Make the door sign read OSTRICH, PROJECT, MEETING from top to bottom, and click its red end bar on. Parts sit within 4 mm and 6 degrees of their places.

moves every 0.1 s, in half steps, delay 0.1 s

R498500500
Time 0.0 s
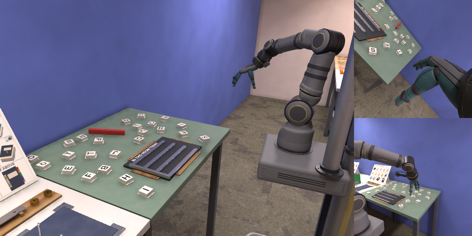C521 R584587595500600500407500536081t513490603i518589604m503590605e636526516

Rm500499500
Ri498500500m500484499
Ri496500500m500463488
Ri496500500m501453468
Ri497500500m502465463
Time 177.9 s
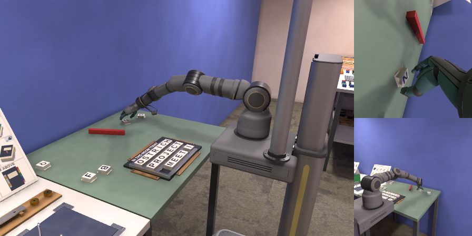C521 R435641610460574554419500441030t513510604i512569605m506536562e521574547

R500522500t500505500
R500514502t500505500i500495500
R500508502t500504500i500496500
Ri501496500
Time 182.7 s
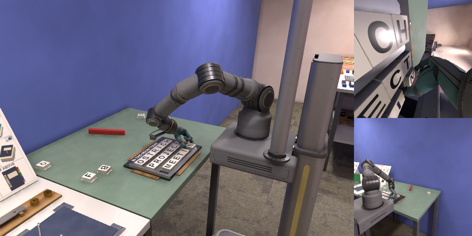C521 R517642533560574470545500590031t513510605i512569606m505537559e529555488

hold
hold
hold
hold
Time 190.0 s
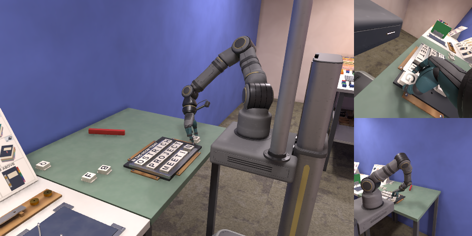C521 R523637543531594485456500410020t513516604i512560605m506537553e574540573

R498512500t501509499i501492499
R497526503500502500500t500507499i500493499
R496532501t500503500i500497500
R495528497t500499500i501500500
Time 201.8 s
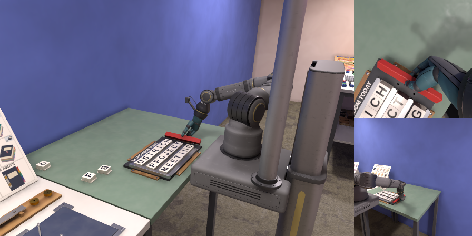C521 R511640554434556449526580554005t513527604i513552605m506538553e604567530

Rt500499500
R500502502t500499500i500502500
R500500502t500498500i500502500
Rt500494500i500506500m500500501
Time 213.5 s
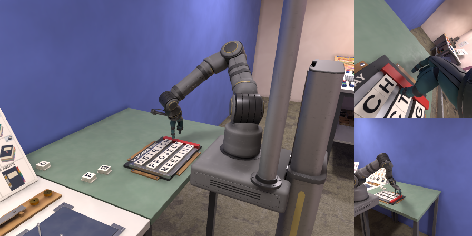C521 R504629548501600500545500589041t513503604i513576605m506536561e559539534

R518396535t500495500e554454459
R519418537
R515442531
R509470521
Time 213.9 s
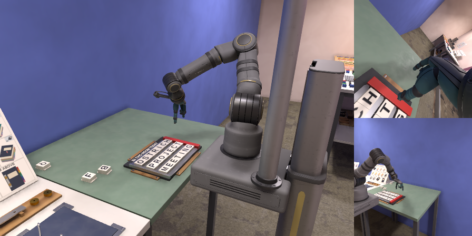C521 R506615554500600500545500589048t513498604i513581605m506536562e566533529

hold
hold
R500500502
hold
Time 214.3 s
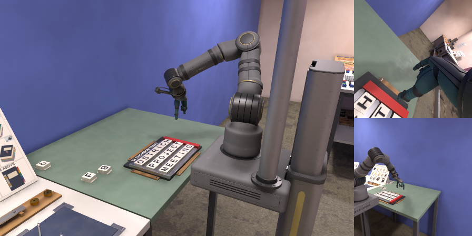C521 R507613555501600500545500589048t513498604i513581605m506536562e568532527

hold
hold
hold
hold
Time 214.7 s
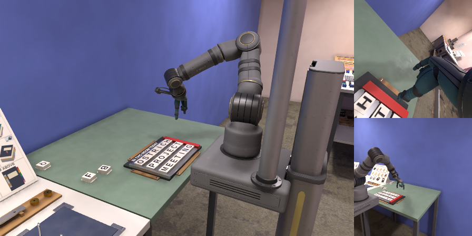C521 R507613555501600500545500589048t513498604i513581605m506536562e568532527

hold
hold
hold
hold
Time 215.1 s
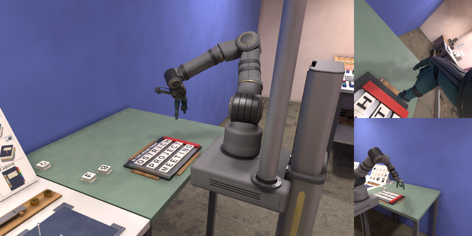C521 R507613555501600500545500589048t513498604i513581605m506536562e568532527

done
